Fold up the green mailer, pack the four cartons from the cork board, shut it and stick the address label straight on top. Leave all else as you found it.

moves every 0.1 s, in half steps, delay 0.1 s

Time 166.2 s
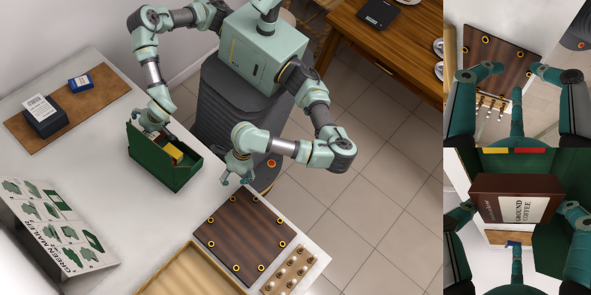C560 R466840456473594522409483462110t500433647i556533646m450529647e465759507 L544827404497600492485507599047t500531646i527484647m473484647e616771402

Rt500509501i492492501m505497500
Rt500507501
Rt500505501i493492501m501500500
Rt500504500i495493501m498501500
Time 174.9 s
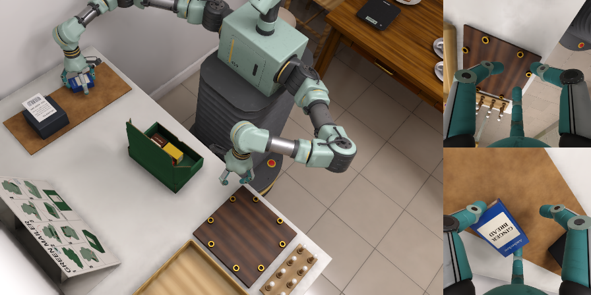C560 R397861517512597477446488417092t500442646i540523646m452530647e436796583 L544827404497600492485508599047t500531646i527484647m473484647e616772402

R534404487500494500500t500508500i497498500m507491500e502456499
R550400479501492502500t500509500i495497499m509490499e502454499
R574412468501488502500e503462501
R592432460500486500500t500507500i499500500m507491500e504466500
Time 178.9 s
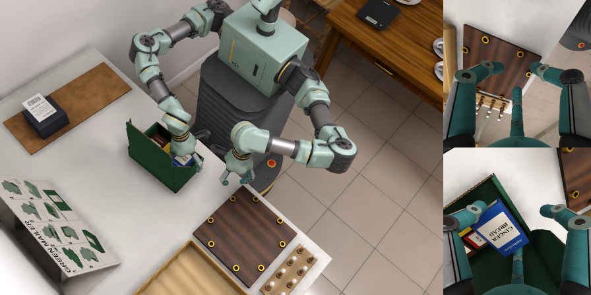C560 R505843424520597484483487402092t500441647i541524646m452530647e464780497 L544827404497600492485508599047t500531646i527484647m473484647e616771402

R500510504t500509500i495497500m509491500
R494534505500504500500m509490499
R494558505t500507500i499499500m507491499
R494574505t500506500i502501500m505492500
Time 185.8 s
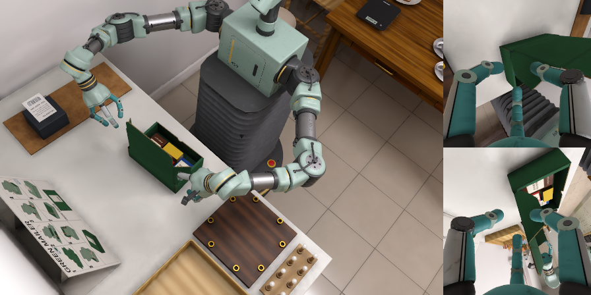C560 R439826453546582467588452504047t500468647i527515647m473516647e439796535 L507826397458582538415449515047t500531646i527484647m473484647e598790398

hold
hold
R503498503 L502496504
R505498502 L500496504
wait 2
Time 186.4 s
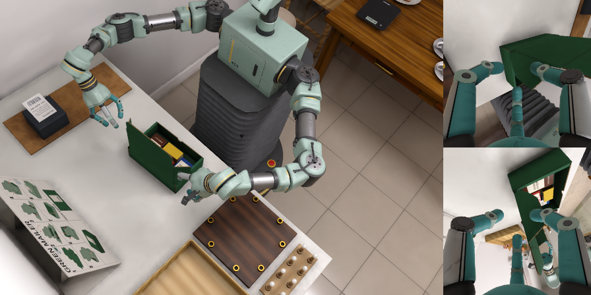C560 R439826453546582467588452504047t500468647i527515647m473516647e439796535 L507826397458582538415449515047t500531646i527484647m473484647e598790398

hold
hold
R522498481492500493500 L478498519506500508500
R542498463486500484500e507518481 L457498535512500516500
R552498456485500483500 L446500545515500519500
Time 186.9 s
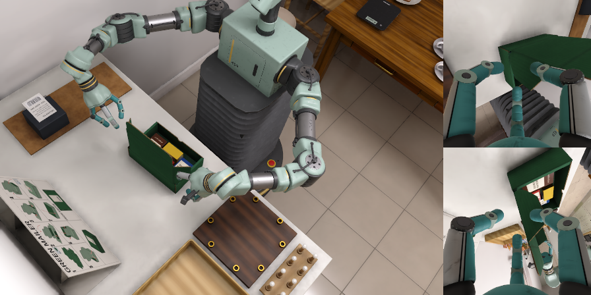C560 R440826452547581465587451504047t500468647i527515647m473516647e439797535 L505826398456581539416448514047t500531646i527484647m473484647e597790398

R550498460487500486500 L451500542511500515500
R545498468491500491500 L460498538509500511500
R541498474492500493500 L466498536506500508500
R530498484i500501500 L477496526
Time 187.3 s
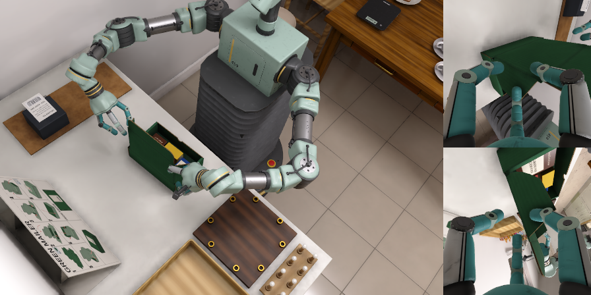C560 R448826445553575460583445508047t500468647i528514647m473516647e439800533 L497826404450575544420440511047t500531646i527484647m474483647e594795398

Ri499502500 Lm499502500
R509498496i499503500
Ri499504500 Lm498503500
hold
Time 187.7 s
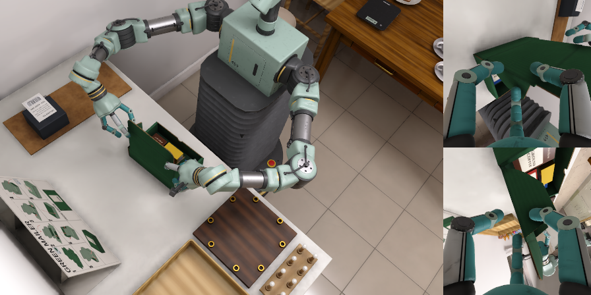C560 R451826443554573459582444509047t500468647i528513646m473516647e440801532 L495826407449573545421439510047t500531646i527484647m474482646e592796398

Ri499504500 Lm498504500
Ri498505500
R505498506498500501500 L503498507498500501500
R516504515495496504500 L509504520494504505500m498504500
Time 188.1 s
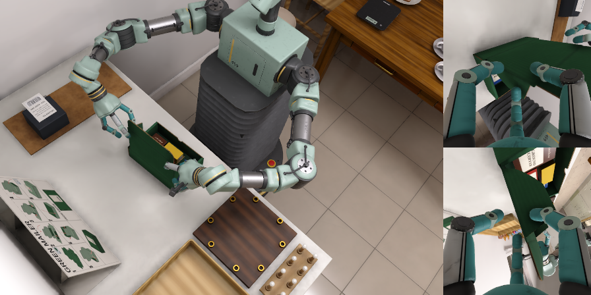C560 R451826443554573459582444509047t500468647i528514646m473516647e440801532 L495826407449573545422439510047t500531646i527484647m473483646e592796398

R525508526488492508500i498505501 L517510532489506509500m498505500
R533514533484490512500 L523514540484510514500
R534518535481488515500 L526518541481512515500m498503501
R532522536481488515500 L527522540479512516500
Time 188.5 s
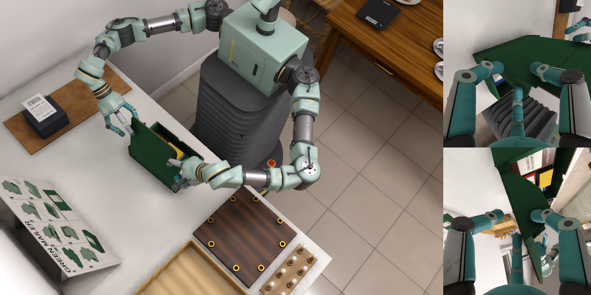C560 R454827446553573457584448515047t500468647i527517647m473516647e439804536 L497827411447573543425436516046t500531646i527484647m473486646e596797398

R531524534482488517500 L527524538479512516500m498501501
R530526532482490517500i500501500 L526528537481510515500m499500501
R529530530483492516500i500499500 L525530535482508513500
R527532530484494514500 L524532533484506512500m500499500
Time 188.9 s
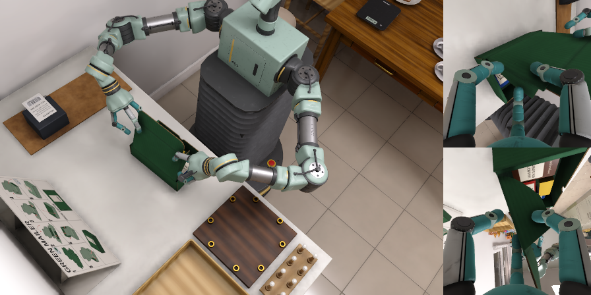C560 R458831451549573453587458525049t500468647i527519647m472515647e437810544 L501831416443573538432432528048t500532647i527484647m471486647e603801398

R524534529486498513500i499498500 L522534529485502511500
R521536528486502513500m502501500 L521536528485498511500m501500499
R521538526484504514500i499498499 L520538524483496510500
R518538525485506516500 L520538524481494511500
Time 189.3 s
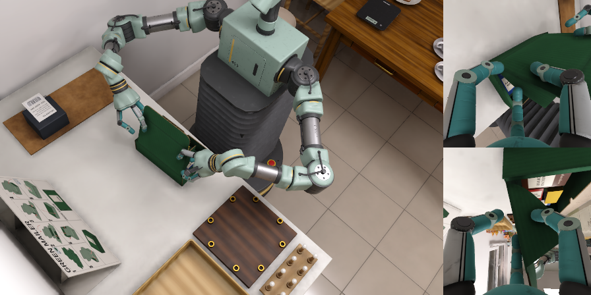C560 R462837455544573448590467529049t500468647i528517647m472516647e437815552 L504837420439573533436431535048t500532647i527484647m471484647e609804398

R516536521490506520500 L519536522478494506500m501500500
R514530520498502525500m503501499 L517530518474498496500
R512524516510498531500 L516524515473502484500
R511520515522494534500 L515518513472506473500
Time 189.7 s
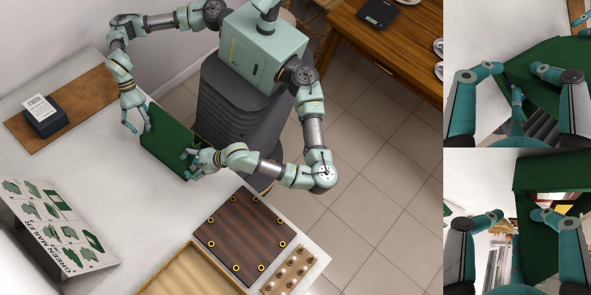C560 R464843458535575443593478528047t500468647i528515646m473516646e437820558 L507843423437575522437435541048t500532647i527484647m473484646e613806398

R510516513531494534500 L512516512474506463500
R511516510537494533500i498501500 L510516513475506456500m500502500
R511518510541496532500 L509518514477504451500
R513520509545496530500m500499501 L506518513479504450500
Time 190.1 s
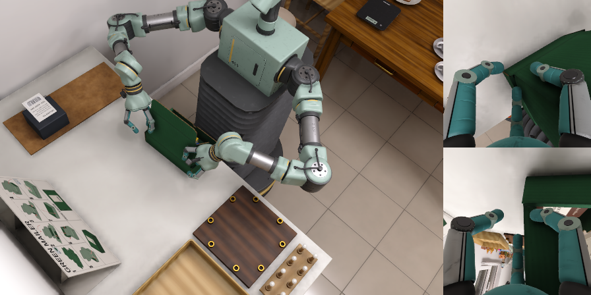C560 R465846461522588457595490529046t500468647i527515646m474517646e436814553 L509846424453587513428454551047t500532647i527484647m473484646e606800398

R512520508545498530500i500500501m499499501 L504520514479502450500
R514520507545498530500 L504520514479502450500m500499500
R513516505540498525500m499500500 L502518514482502456500
R511512504529498520500i501500500 L501510511488502468500
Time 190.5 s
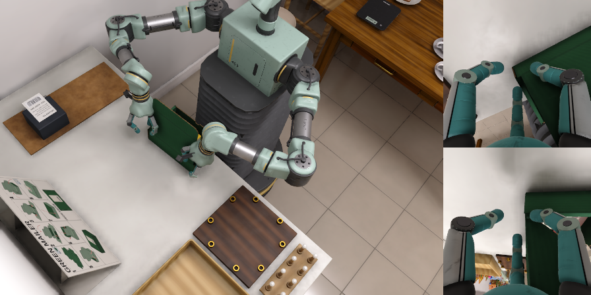C560 R466850462508597479596498529047t500468647i527516647m473516647e437805541 L511850426478597504420479556047t500532647i527484647m473485646e592792399

L499510512491500480500
hold
hold
hold
R514504496502504514500 L496506511485498491500
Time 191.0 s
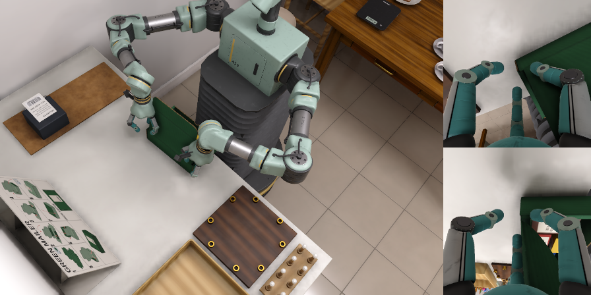C560 R465850464506599485595499531047t500468647i527516647m473516647e438802537 L512850426483598504420484557047t500532647i527484647m473484646e588789399

R514502498496504520500 L497504512479498497500
R518500501491504524500 L500504513472498502500
R519500502488504526500 L500502515469498505500
R519500502488504526500 L500502515469498505500
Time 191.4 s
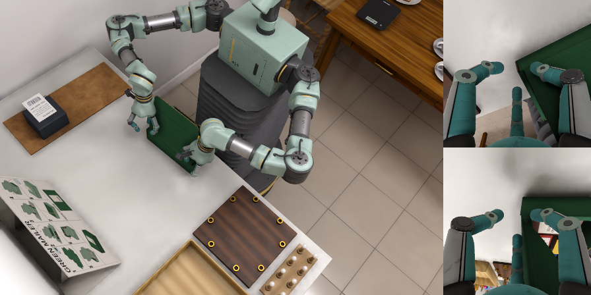C560 R465850464502598481595504530047t500468647i527516647m473516647e438802539 L512850426480598500420484558047t500532647i527484647m473484646e589789399

R518500501486504526500 L500504515469496505500
R518502501486504526500 L500504515469496505500
R518502501486504526500 L499504516470496507500
R518502501486504526500 L499504516470496507500
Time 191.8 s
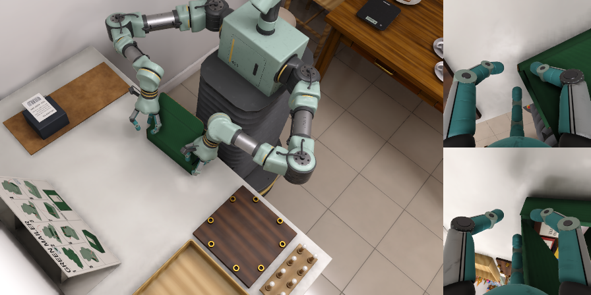C560 R466850465493595470594516529047t500468647i527516647m473516647e437804543 L513850427471595488421483559047t500532647i527484647m473484646e591789399

R518502501487506524500 L498504514470496507500
R515502500491506519500
L496502511
L495502509488494492500
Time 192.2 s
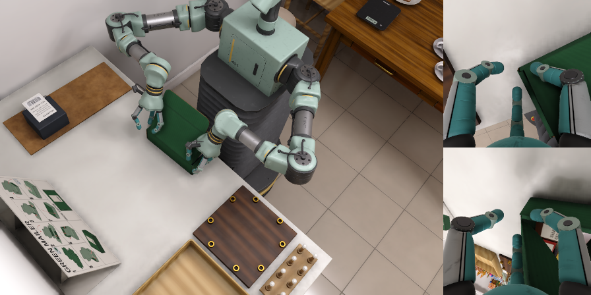C560 R467850465485590460592527527047t500468647i527516647m473516647e436807546 L513850428462590479423482562047t500531647i527484647m473484646e591789399

hold
R511500495
hold
R510500493506506508500 L493502508
R503500492500506513500 L487502506485492496500
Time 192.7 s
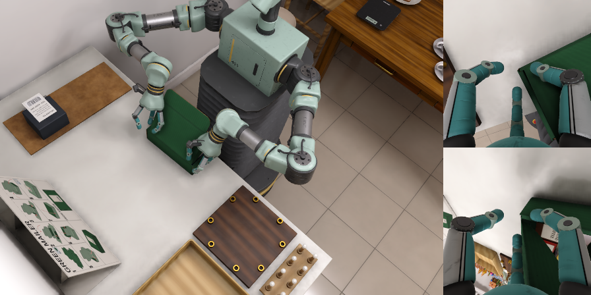C560 R467850465484590458592529527047t500468647i527516647m473516647e436807546 L513850428461589477424483562047t500531647i527484647m473484646e591789399

R495500489493506519500 L479502503478492501500
R484502485490508522500 L468502497474492505500
R476502480490508522500 L459502492474492505500
R471502476490508520500 L454504490476490505500
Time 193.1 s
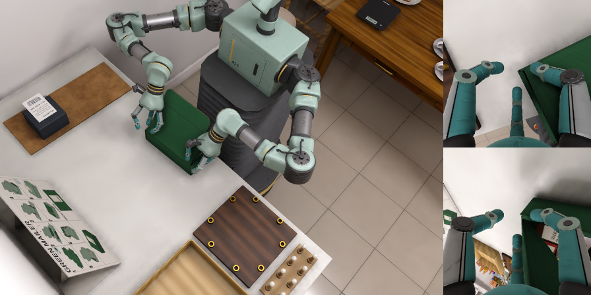C560 R465850465480587454591534525047t500468647i527516647m473516647e436808548 L512850427458587473424483563047t500531647i527484647m473484646e590789399

R469502475491506519500 L450504488477490502500
R468502473491506519500 L450504488478490504500
R466502474491508519500 L448504487476490505500
R465502472490508520500 L448504487476490505500e424484522
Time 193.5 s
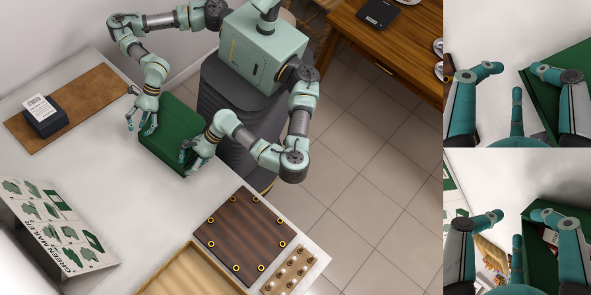C560 R459850461475581447588542523047t500468647i527516647m473516647e436812551 L506850424452581466425483563047t500531647i527484647m473484646e586789400

R468502473487508519500 L448504488476490505500e415462530
R471502476487508519500 L450504492474490505500e396414548
R477504478485508520500 L454506497473490508500e374354576
R485502483487510519500 L459506508475490507500e337304628
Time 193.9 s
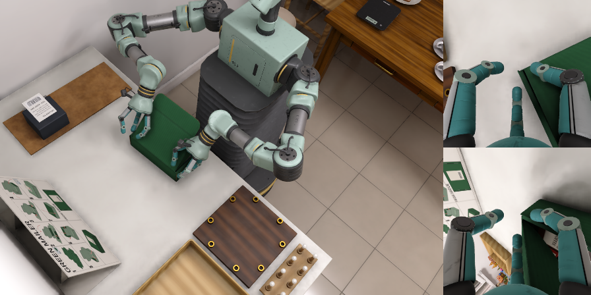C560 R452850458470574440584550519047t500468647i527516647m473516647e437816554 L499851421447574459426483565047t500531647i527484647m473484646e581787401

R497502488489510518500 L475504503478488504500e318284678
R507502490490512518500 L488498497481486498500e341328672
R512502492494512516500 L490496492482486495500e381396634
R512504492497512512500 Lt500499500
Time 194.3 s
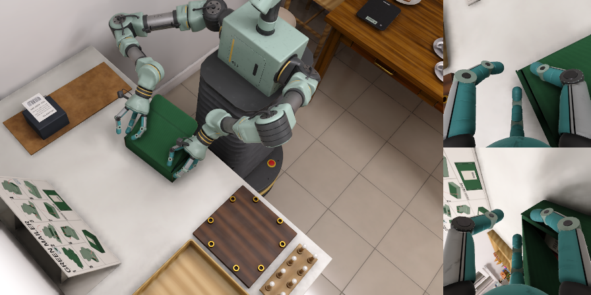C560 R448850457465565433580558515047t500468647i527516647m473516647e437819558 L496852421443568453425482564048t500533647i527484647m473484646e563758418

R509504491
Lt500495499
Lt500494499
Lt500493499
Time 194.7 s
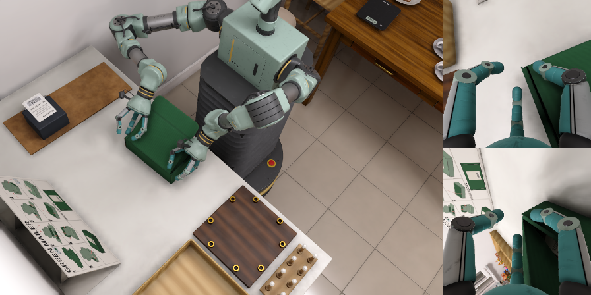C560 R449850456462563432579560512047t500468647i527516647m473516647e437820557 L498852418446567449422484561050t500536647i527484647m473484646e558753424

Lt500492498
R509502496502508504500 Lt500492498
R504500500502502495500 L473494513497506495500t500492498
R503498505503494483500 L472494511501510493500t500492498e499504498
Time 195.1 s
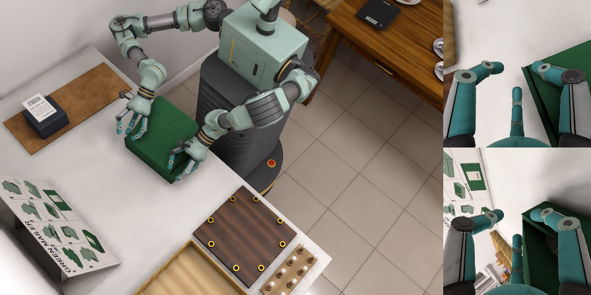C560 R449851456462563432579560512047t500468647i527516647m473516647e437820557 L498852418446567449422484561049t500534647i527484647m473484646e558753425

R503492512507490472500 L471496509506514493500t500492498e511508486
R507484515510486465500 L478498506509512491500e522514477
R512476516511486457500 L489502501513508490500e531518468
R517472518516486453500i497503500 L496504500517506490500t500503501e538522463
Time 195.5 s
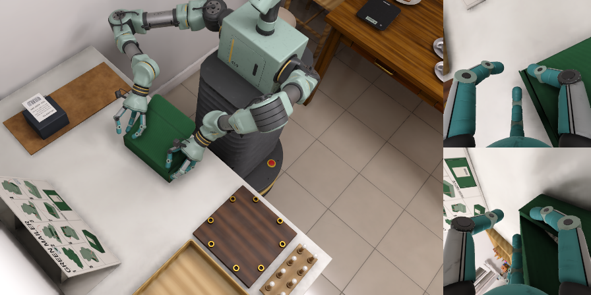C560 R449850458477570433586547520048t500468647i530514647m473516647e436817561 L494851420443570457428483567044t500526645i527484647m473484646e561754422

R521470521517486450500 L497504497524504489500t500505501e543528460
R523470522518488448500i495503499 L498502496528504489500t500505501e549530458
R525470526520494447500i495503499 L498500496531504490500e549528462
R526470528520498449500i498500500 L498500496531506490500e542526467
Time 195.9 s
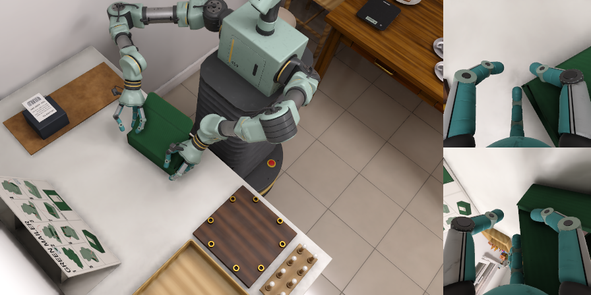C560 R452847461501579439593521530048t500468647i527517647m473516647e435811564 L493853419446578468429479567047t500531646i527484647m473484646e569757415

R527474530520502453500i500499500 L499500498531506490500e538524472
R527482530520504458500 L499500498533506491500e534528473
R523496527517504470500 L499500498533506491500e530534473
R522512523516502486500 L498498496533506489500e526536475
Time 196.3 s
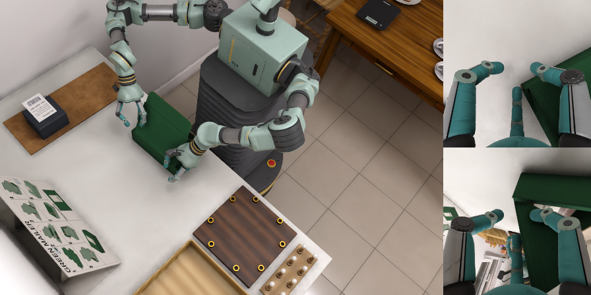C560 R457844466521583448595494530047t500468647i527516647m473516647e435806565 L493853419450585483430472565047t500531646i527484647m473484646e575761411

R519522518521500502500 L495482494528504485500e515524484
R517526514529498515500 L492464493524502480500e499516494
R516526510538496520500 L491448495520498476500e485496507
R515524509543496522500 L494440505518496472500t500505500i504498500m496498500e474486514
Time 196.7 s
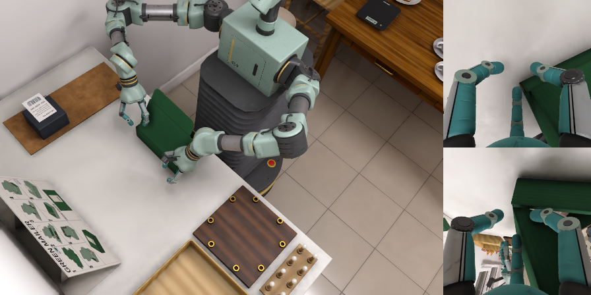C560 R459847469521588458595491528047t500468647i527516647m472515647e435805564 L491851418457590496428468562047t500531646i527484647m473484646e578765408

R511522506546496523500 L504432533515490471500t500513500i511494500m489494500
R509520505545496521500 L514426560512482473500t500520500i518490500m482490500
R505512502534496515500 L524428586509476472500t500517500i516491500m484491500
Rm501501499 L527436602507470472500
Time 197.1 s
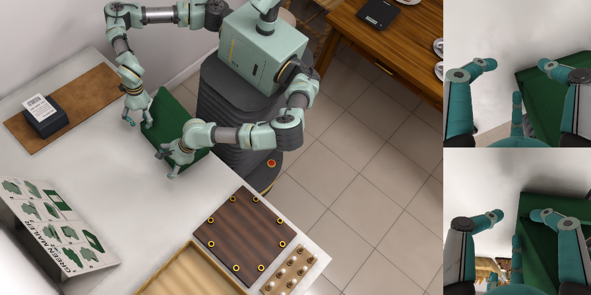C560 R460852470511597480596495529047t500468647i527516647m472515647e435798551 L492841423471596502420475555077t500548647i540477647m460477647e575760411

Ri501500500 L521458613504468472500
L510482621503468472500
Ri498502500 L495510628503466472500
Ri496502501m499500501 L482530629501466473500m498509500
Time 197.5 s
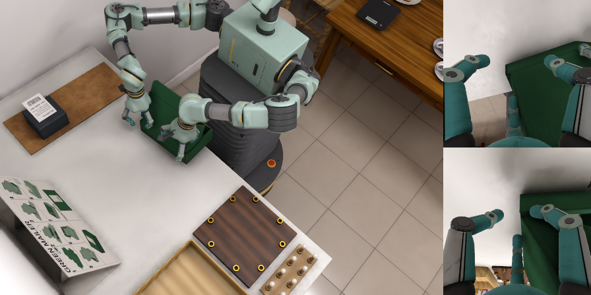C560 R460852471508599487595496530050t500468647i534510646m473516646e436796547 L496835440485599501410486541095t500554646i547473647m454463646e568750420

R507502497i491508501 L472546632501464473500m498514501
Ri486514501 L468550627500466476500m500520502e384520587
Ri485517501 L470536597500472485500m503529503
Ri489515500 L485522558m504520501
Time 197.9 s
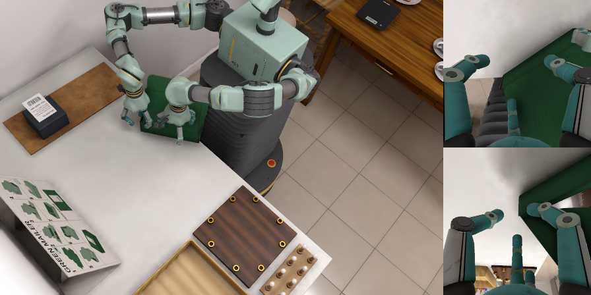C560 R460852471510599486595495531047t500468647i528512646m472516647e436796547 L493841459500600500403500526095t500554646i547473647m451468646e553750431

Ri495507500 L499508522m502502500
R506496499499502503500i498504500 Lm500496500
Ri501501500
Ri503498500 Lm499497500
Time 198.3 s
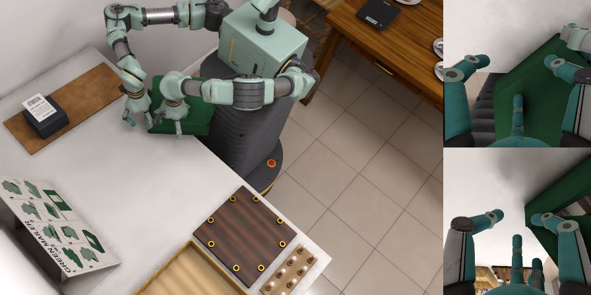C560 R460852471509599486595496530047t500468647i522521646m472516647e436796546 L492843464503600500402503520091t500554646i547473647m454475646e546751437

Ri504497501
R494498501t500503499i501493500m503498499
R478496499t500511496i489488495m513492495
R460494499t500503499i498496499m503498499
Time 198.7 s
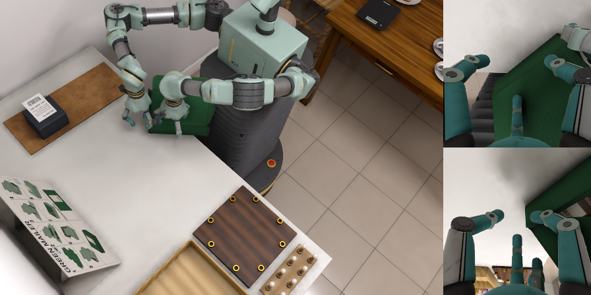C560 R460852471508599486596496529044t500470646i524516647m474515646e436796547 L491843464503600500402503520092t500554646i547473647m453473646e546751437

R446492498t500510497i488492495m512493495
R441492505500498500500t500497502i505503502m496502502
R441490516499492498500
R443488535497484497500i508504503
